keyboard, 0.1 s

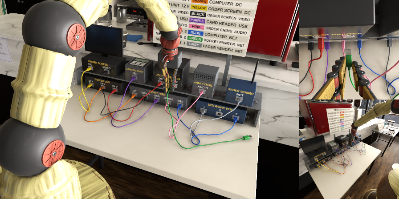R 107 530 1018, 7 98 16, 93 -1 -37, 14. Base. Camera 682, 2 51 86, 100 -3 0

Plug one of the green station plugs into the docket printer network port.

> d3 f1 w6 x14
